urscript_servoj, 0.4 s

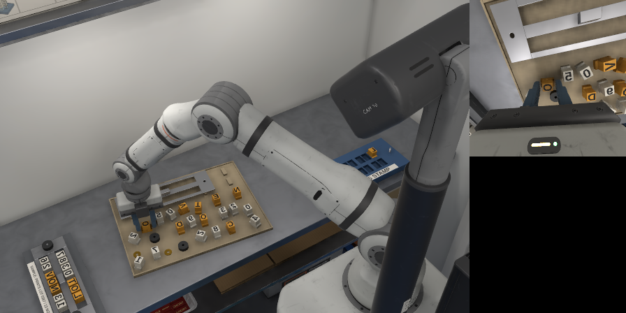R joints -31 59 80 0 41 -134, 602 328 32, 0 0 -100, -25 -97 0, 32. Torso joints 586. Base. Camera -361 558 1159, 64 -34 -68, -50 -86 -4
servoj([-0.5451, 1.0301, 1.3969, -0.0032, 0.7163, -2.3375])
rq_move(181)
set_torso([0.586])
set_base([0.000, 0.000, 0.0000])

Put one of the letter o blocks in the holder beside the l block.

servoj([-0.5448, 1.0309, 1.3947, -0.0028, 0.7170, -2.3377])
rq_move(255)
set_base([0.000, 0.000, 0.0001])
